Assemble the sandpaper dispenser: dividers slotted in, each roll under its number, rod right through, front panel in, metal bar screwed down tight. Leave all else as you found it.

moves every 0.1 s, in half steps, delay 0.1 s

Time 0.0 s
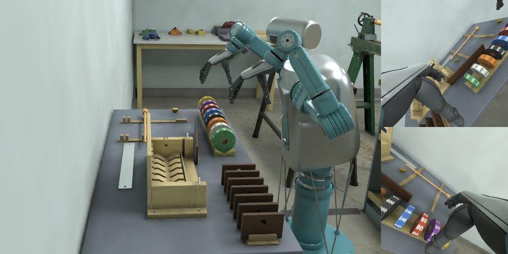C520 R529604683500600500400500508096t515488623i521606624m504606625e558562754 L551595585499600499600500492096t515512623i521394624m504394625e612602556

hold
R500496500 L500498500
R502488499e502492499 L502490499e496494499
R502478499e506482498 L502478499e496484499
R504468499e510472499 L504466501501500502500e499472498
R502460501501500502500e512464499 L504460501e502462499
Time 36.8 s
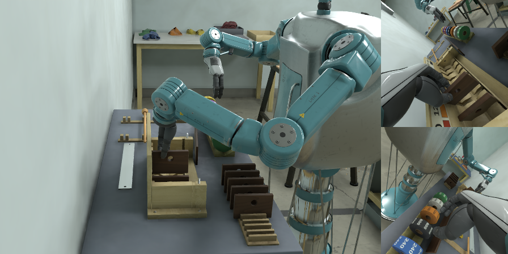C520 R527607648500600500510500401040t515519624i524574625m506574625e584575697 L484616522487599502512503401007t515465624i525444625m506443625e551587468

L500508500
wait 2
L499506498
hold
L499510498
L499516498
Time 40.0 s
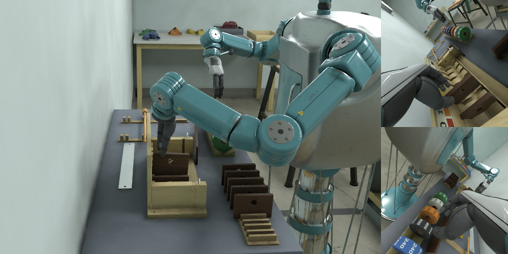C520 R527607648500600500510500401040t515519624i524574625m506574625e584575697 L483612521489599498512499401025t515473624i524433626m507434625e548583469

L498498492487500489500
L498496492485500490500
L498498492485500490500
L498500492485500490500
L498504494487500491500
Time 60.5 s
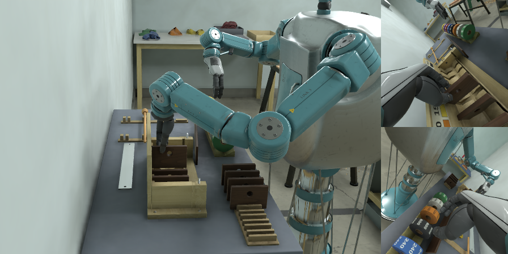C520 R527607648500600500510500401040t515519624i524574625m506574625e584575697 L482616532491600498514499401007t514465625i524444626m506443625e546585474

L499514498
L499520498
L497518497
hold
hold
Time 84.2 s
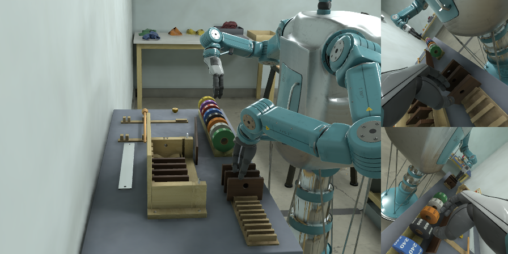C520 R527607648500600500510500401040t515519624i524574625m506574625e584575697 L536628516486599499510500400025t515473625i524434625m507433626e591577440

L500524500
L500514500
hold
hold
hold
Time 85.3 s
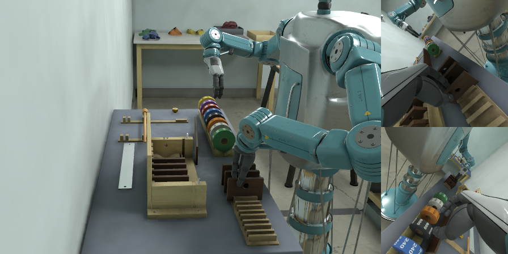C520 R527607648500600500510500401040t515519624i524574625m506574625e584575697 L536632516486599499510500400010t515466625i524441626m507442626e591578441

Lt500500499m500501499
Lt500492497i500503499m499504498
Lt501485495i499504498m499506497
Lt502480493i499506497m499508496
Lt502482494i498507497
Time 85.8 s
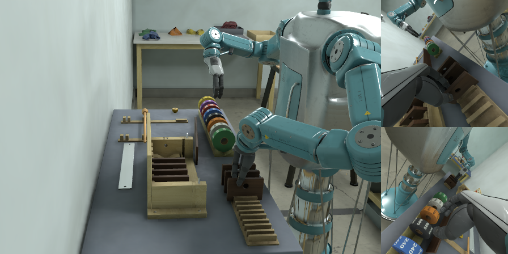C520 R527607648500600500510500401040t515519624i524574625m506574625e584575697 L536632516486599499510500400007t515464624i524442626m506443626e591578441

hold
hold
L500478500
L500454500
L500430500
L498416501
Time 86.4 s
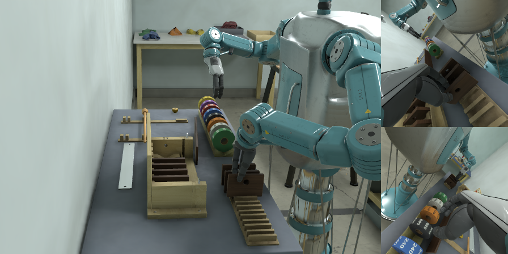C520 R527607648500600500510500401040t515519624i524574625m506574625e584575697 L536626516486599499510500400007t515464624i523442625m506443625e590575439

L488412508
L472420518
L445450539501500498500
L420482556
L409498566
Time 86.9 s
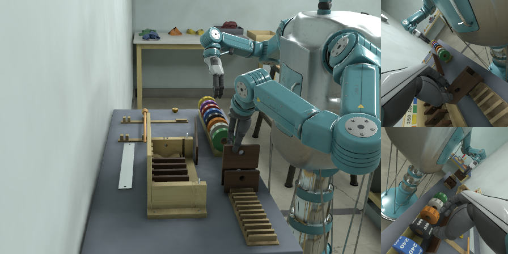C520 R527607648500600500510500401040t515519624i524574625m506574625e584575697 L528608522486599499510500401007t515464624i523442625m506443625e574580446

L405502567
L407502566
L407502566
L407502566
L406504564
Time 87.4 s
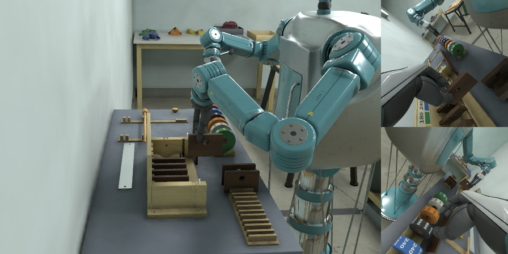C520 R527607648500600500510500401040t515519624i524574625m506574625e584575697 L503608539487599499510500400007t515464624i523442625m506443625e550584468

L409510559
L418518548
L440528530
L463530510
L484522501
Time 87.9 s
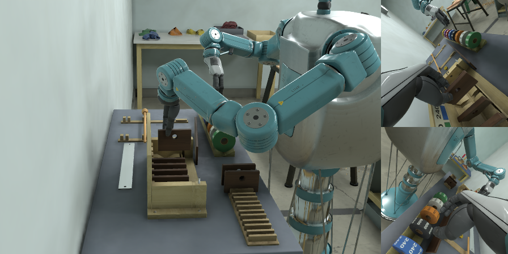C520 R527607648500600500510500401040t515519624i524574625m506574625e584575697 L483612552488599499510500400007t515464624i523442625m506443625e540582483

hold
hold
L499500498
Lt501483494i499508497
L498500499498502501500
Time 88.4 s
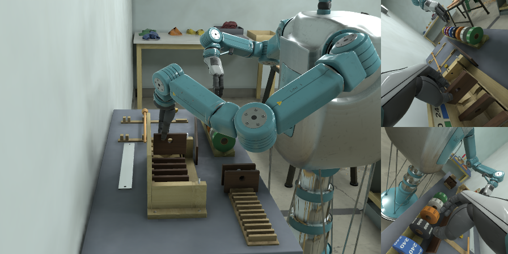C520 R527607648500600500510500401040t515519624i524574625m506574625e584575697 L482614552487599499510500401007t515464624i523442625m506443625e540583483

L491502498498504499500
L489506499498506499500
L492510500
L496512501
L500514500
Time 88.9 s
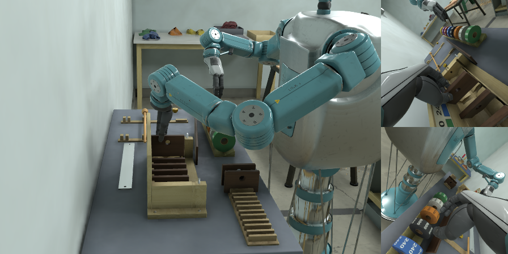C520 R527607648500600500510500401040t515519624i524574625m506574625e584575697 L480616551487599498507499400007t515464624i524443625m506443625e539582485

L500514500
L499516498
L497518497499500498500
L497516497
hold
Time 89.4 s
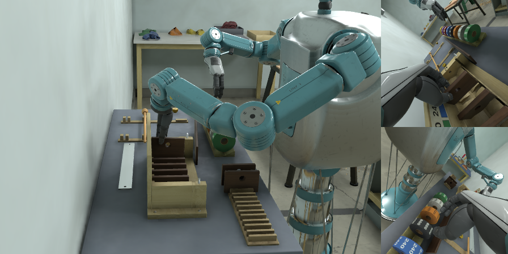C520 R527607648500600500510500401040t515519624i524574625m506574625e584575697 L480617552487599499507499400007t516464624i524442625m506443625e539583486

hold
Lt500492498i499504499m500504499
Lt501500500i500501500m500501500
Lt500501500i500499500m500499500
Lt500501500i500498500m500498500
Lt499501500i500497500m500497500
Lt499502500i500497500m500497500
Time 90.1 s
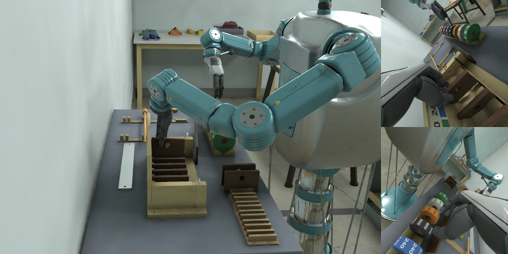C520 R527607648500600500510500401040t515519624i524574625m506574625e584575697 L480618551488599498507499400011t516466625i524441626m506441625e539583486

Lt499507500i500493500m500493500
Li500495500
Li500496500
hold
hold
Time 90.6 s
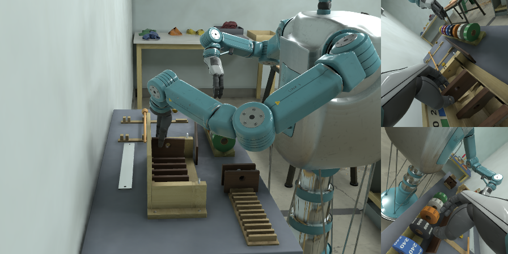C520 R527607648500600500510500401040t515519624i524574625m506574625e584575697 L480619551488599498507499400024t515473625i524434626m506434625e539583486

hold
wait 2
L500482500
L500466500
L499464496495498497500
L498472494492498494500
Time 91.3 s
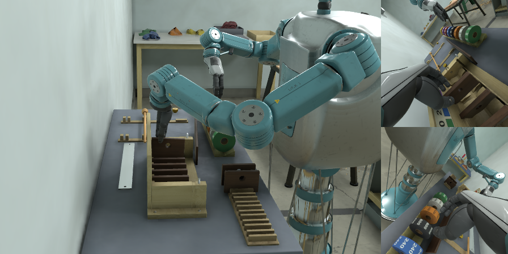C520 R527607648500600500510500401040t515519624i524574625m506574625e584575697 L480613551488599497507498400025t515473625i524434626m506434625e538581485

L496484493489498491500
L495492491487498489500
L497496490485496490500
L497498490485496490500
L497500490487496489500
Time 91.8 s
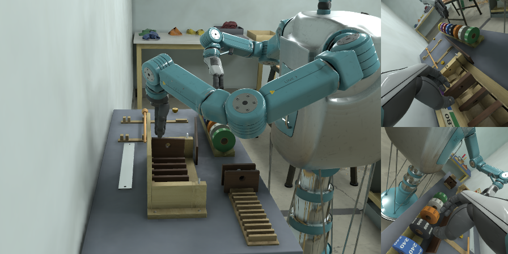C520 R527607648500600500510500401040t515519624i524574625m506574625e584575697 L479611548498599485509485402025t515473625i524434626m506434625e534575489

L495502491489496491500
L496512495493498496500
L499520498
L500522500499502502500
L499526498
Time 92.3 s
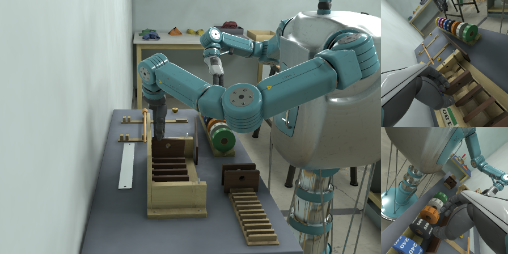C520 R527607648500600500510500401040t515519624i524574625m506574625e584575697 L479613547501598479510479403022t515473625i524436625m506436624e533574491

L497532497499500502500i500497501m500497501
L497534497499500504500i500496501
L497534497i500495501m500496502
L497534497499500502500i500495501m500495502
L497532497499500502500i500495501m500494502
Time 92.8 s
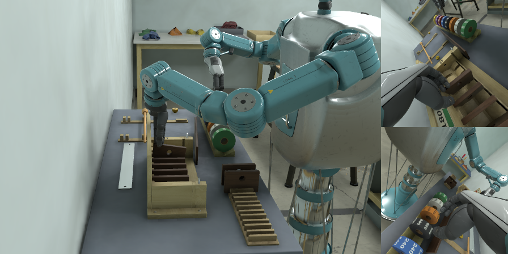C520 R527607648500600500510500401040t515519624i524574625m506574625e584575697 L479619547498598479510480403023t515473625i523435625m506436625e534577491

L499530498499500502500m500495502
Lm500496502
L501514498i501495502
hold
Lm501498501
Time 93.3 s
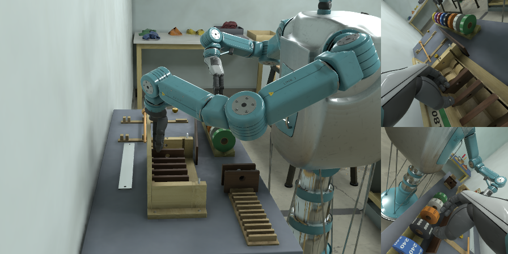C520 R527607648500600500510500401040t515519624i524574625m506574625e584575697 L478622547497598479510480403026t515473625i523434626m506432626e535578491

Li502495501
Lm501500500
hold
Lm500502499
Lm499502499
Lt500499500m499502499
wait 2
L502506499i500496500
Li500497500
hold
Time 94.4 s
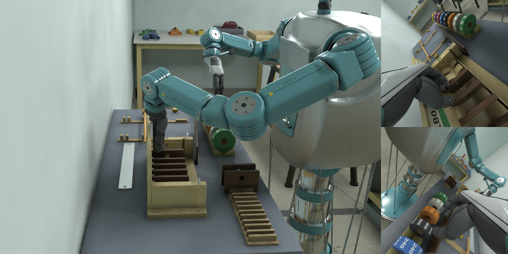C520 R527607648500600500510500401040t515519624i524574625m506574625e584575697 L478622547497598479510480403025t515472625i524433625m506433625e535579491

L510502499499502502500
L525496501498502507500
L538492504499502511500
L546494508499502513500i500500501
L537502506499502511500i500503500
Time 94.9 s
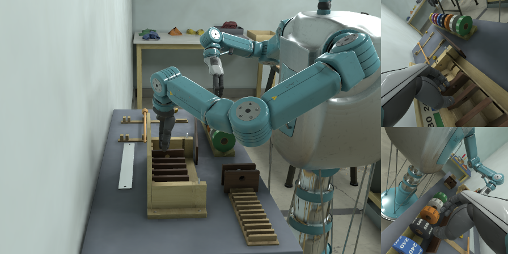C520 R527607648500600500510500401040t515519624i524574625m506574625e584575697 L485621548490597478510479403026t515472625i524430626m506433625e539582485

L519514501
L504520499501502502500
L501526496499502502500i500501500
L500528494
L498530492499500502500
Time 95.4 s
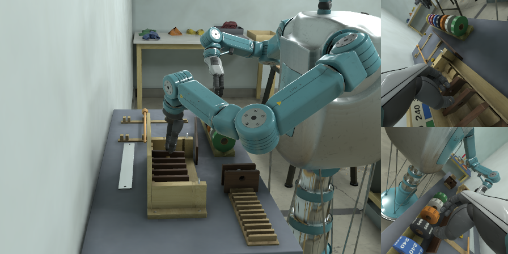C520 R527607648500600500510500401040t515519624i524574625m506574625e584575697 L488624548486597479510480403023t515472625i524437625m506433625e541584483

L498520494499500502500i500496501
L498504494497500503500i500494501e498494492
L498494494i500493502
L498486499i500493502
L499486502499500502500
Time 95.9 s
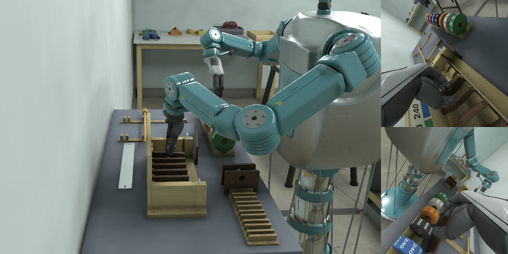C520 R527607648500600500510500401040t515519624i524574625m506574625e584575697 L487623548484596478510479403025t515472625i523432626m506433625e541583482

L501492502i501500500
Li500502499
Li500503499
hold
L496500499
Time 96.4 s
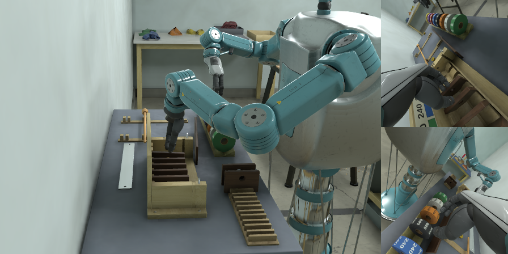C520 R527607648500600500510500401040t515519624i524574625m506574625e584575697 L488622548483596478510479403024t515472625i524433625m506433625e541583482

L481500499501500496500
L466500497500500494500
L462502496500498494500
L466506497501498496500
L479512498
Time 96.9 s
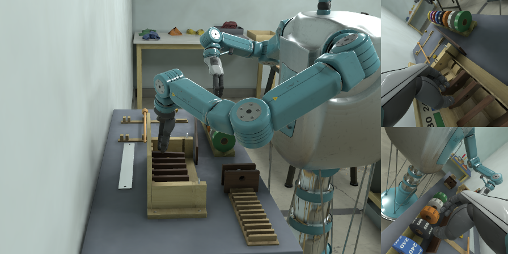C520 R527607648500600500510500401040t515519624i524574625m506574625e584575697 L480623547487597478510479403024t515472625i524434625m506433625e537580487

L491516496501500502500
L499520498499502504500
L503524495498502507500
L507526494i501498501
L510524493497500503500i501496502
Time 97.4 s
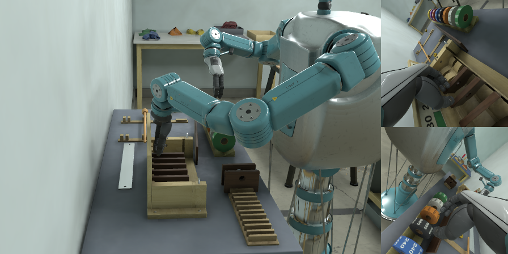C520 R527607648500600500510500401040t515519624i524574625m506574625e584575697 L479625548483596479510481402022t515472625i523437624m506433625e538582486

L509514493
L507500494i502493502
L505490496i502493502
L504484499i502493502
L502486501i501498501
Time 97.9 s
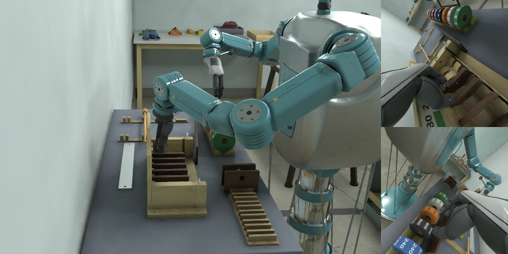C520 R527607648500600500510500401040t515519624i524574625m506574625e584575697 L480623547483596478510479403025t515472625i524431626m506433625e538581485

Li500502499
hold
Li499503499
hold
L504490499
L511474495502500499500
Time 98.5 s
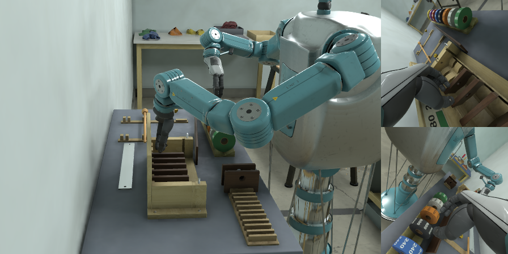C520 R527607648500600500510500401040t515519624i524574625m506574625e584575697 L480622547483596477510479403024t515472625i524434625m506433625e538581485

L537472485506500498500
L571486473508500498500
L596498464510500499500
L603500460512500499500
L605500461512500497500
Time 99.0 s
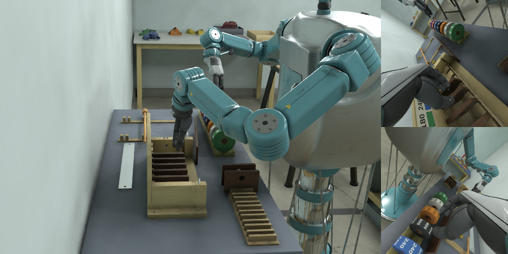C520 R527607648500600500510500401040t515519624i524574625m506574625e584575697 L499618540483597485510486401024t515472625i524434625m506433625e549585470

L605500461512500497500
L605500461512500497500
L607502459512500497500
L600510463512500497500
L589524468512500497500
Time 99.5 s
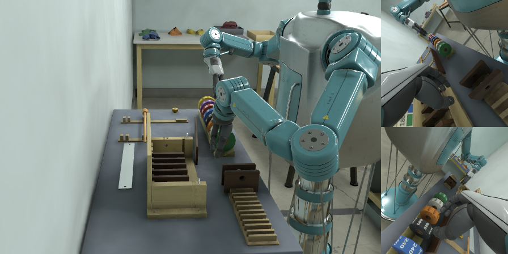C520 R527607648500600500510500401040t515519624i524574625m506574625e584575697 L527619531484599495510497401024t515472625i524434625m506433625e572584450

L562534478
L532538487503500497500
L509530495
L500516500
hold
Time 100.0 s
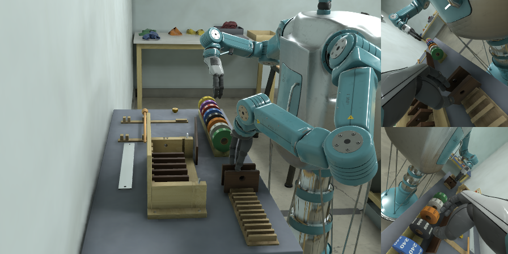C520 R527607648500600500510500401040t515519624i524574625m506574625e584575697 L535626528486599499510500401024t515472625i524434625m506433625e582583445

hold
L500502500
L498512501
L499524502
L501528502
L500524500
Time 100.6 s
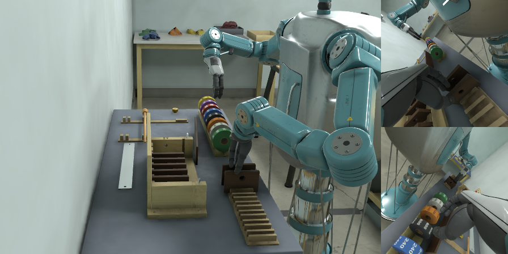C520 R527607648500600500510500401040t515519624i524574625m506574625e584575697 L535629528486599499510500401024t515472625i524434625m506433625e583585446

L500514500
hold
hold
hold
Lt500494500i500505500m500505500
hold
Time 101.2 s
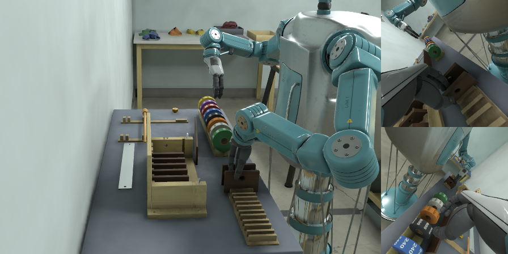C520 R527607648500600500510500401040t515519624i524574625m506574625e584575697 L535632528486599499510500401022t515471625i524435626m506434625e583585446

Lt500494500i500506500m500505500
Lt500494500i500506500m500505500
Lt500494500i500506500m500505500
Lt500494500i500506500m500505500
Lt500497499i500502499m500501499
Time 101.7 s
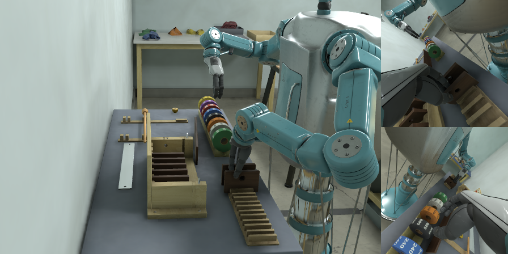C520 R527607648500600500510500401040t515519624i524574625m506574625e584575697 L535632528486599499510500401009t515465626i524442626m506441626e583585446

Lt501491497i499504498m500503498
Lt502485494i498507497m500505497
Lt502482493i498509497m500507497
hold
Li498510497m499508497
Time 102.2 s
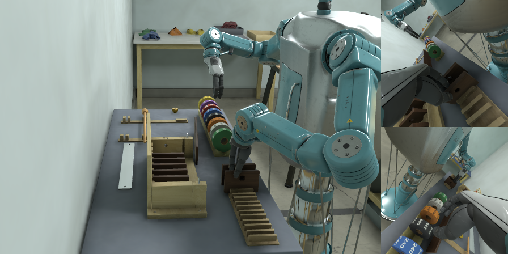C520 R527607648500600500510500401040t515519624i524574625m506574625e584575697 L535632528486599499510500401007t515463624i524442626m507441625e583585446

hold
hold
L500480500
L500456500
L500430500
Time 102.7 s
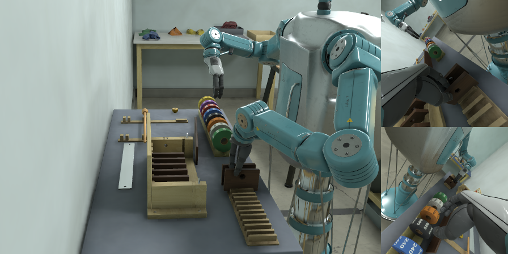C520 R527607648500600500510500401040t515519624i524574625m506574625e584575697 L535628528486599499510500401007t515464624i524442626m506442625e582584446

L498416501
L490412507
L476420517
L446450536
L419480552
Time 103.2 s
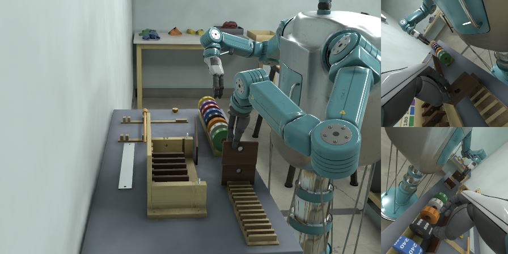C520 R527607648500600500510500401040t515519624i524574625m506574625e584575697 L530608532486599499510500401007t515464624i524443626m506442625e570581449

L407496562
L406502564
L406502564
L406502562
L404502563
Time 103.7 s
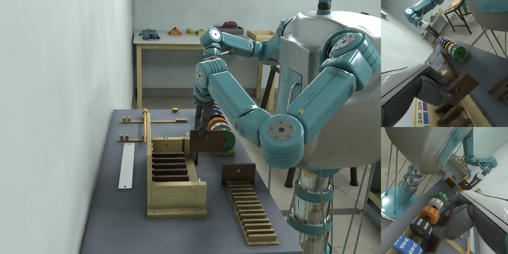C520 R527607648500600500510500401040t515519624i524574625m506574625e584575697 L505608548487599498510500400007t515464624i524443626m506442625e548584470

L406506562
L410510557
L418518547
L439526528
L463530510
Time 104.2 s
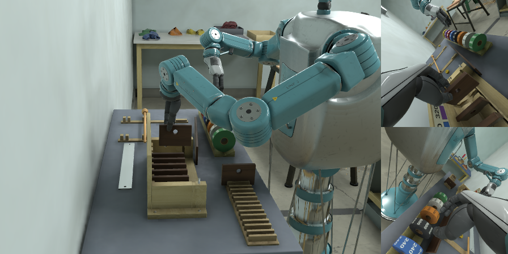C520 R527607648500600500510500401040t515519624i524574625m506574625e584575697 L483611562487599499510500400007t515464624i524442626m506442625e537580489

L484522501
hold
L499502498
hold
hold
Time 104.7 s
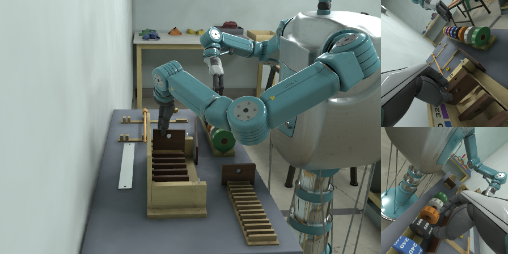C520 R527607648500600500510500401040t515519624i524574625m506574625e584575697 L481614562486599499510500401007t515464624i524443626m506442625e537581490

L498500499502498501500
L493502498506498498500
L493504498508498498500
L493504498508498498500
L495506497
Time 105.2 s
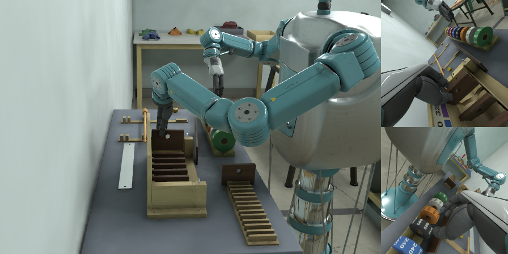C520 R527607648500600500510500401040t515519624i524574625m506574625e584575697 L480614561487599503512505401007t515464624i524443626m506442625e537582489

L498510499
L500512500
L500512500
L498514501
L498518499
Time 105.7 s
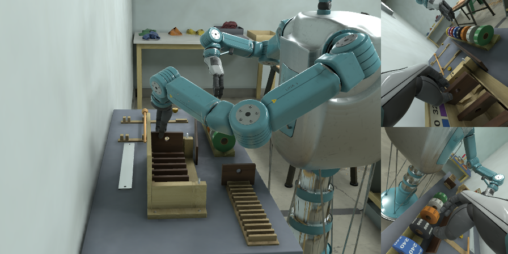C520 R527607648500600500510500401040t515519624i524574625m506574625e584575697 L479616561487599504512506401006t515464624i524443626m506442625e538583490

hold
hold
hold
L497512497499500498500t501488496i498508497m500505497
Lt500496499i499503499m500502499
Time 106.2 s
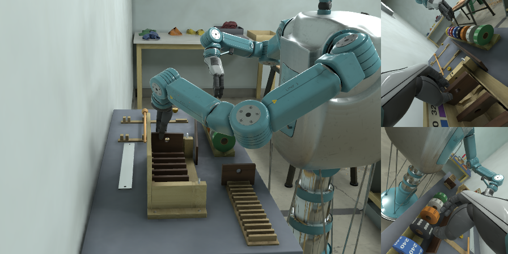C520 R527607648500600500510500401040t515519624i524574625m506574625e584575697 L479617562487599504511506401007t515464624i524443626m506442625e538583490

Lt500501500i500499500m500499500
Lt500501500i500498500
Lt500502500i500498500m500498500
Lt500502500i500498500m500497500
Lt500505500i500494500m500494500
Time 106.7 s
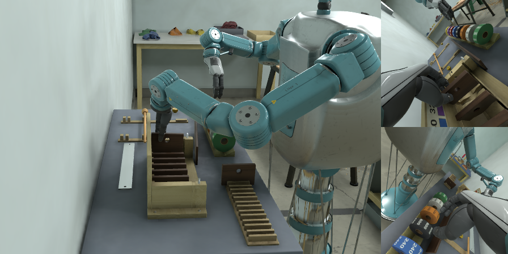C520 R527607648500600500510500401040t515519624i524574625m506574625e584575697 L479618561488599504512505401012t515466625i524440626m506440625e538584490

Lt500507500i500493500m500493501
Lm500496500
Lt500503500
hold
Li500500499
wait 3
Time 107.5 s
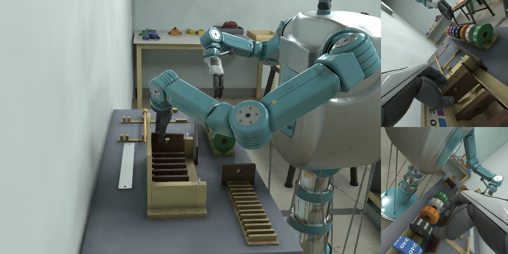C520 R527607648500600500510500401040t515519624i524574625m506574625e584575697 L479618561488599504512505401024t515473625i524433625m506434625e538584490

L500484500
L500468500
L499464498496500499500
L498470494490500495500
L496482495488500493500
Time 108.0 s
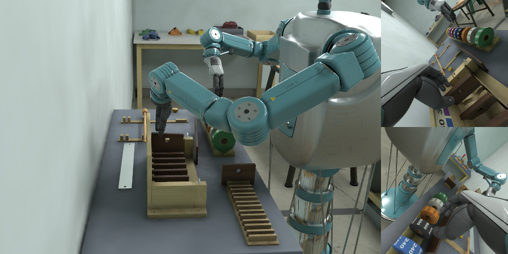C520 R527607648500600500510500401040t515519624i524574625m506574625e584575697 L479612560490599501512502401025t515473625i524433625m506434625e536580490

L494492493485500492500
L496498493485500490500
L496496493485500490500
L496498493483500492500
L496498495483502492500
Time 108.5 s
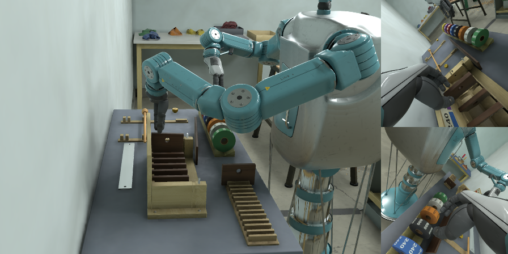C520 R527607648500600500510500401040t515519624i524574625m506574625e584575697 L478611558498599487511487401025t515473625i524433625m506434625e532574495

L496502495488500493500
L499506496490500495500
L499514496493500498500
L499520498
L500522500501500502500
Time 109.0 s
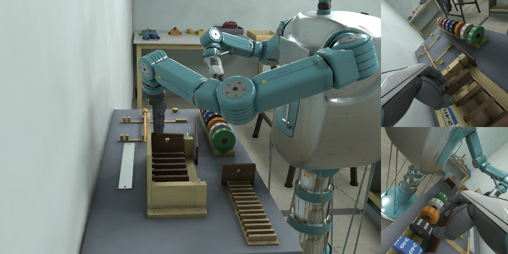C520 R527607648500600500510500401040t515519624i524574625m506574625e584575697 L478612557501598479510479403023t515473625i524435625m506435624e530572499

L499528498499500502500m500498501
L497532497499502502500i500498501
L497532497499502502500m500495503
L499532496499500502500i500497502
L499532498499500502500m500494503
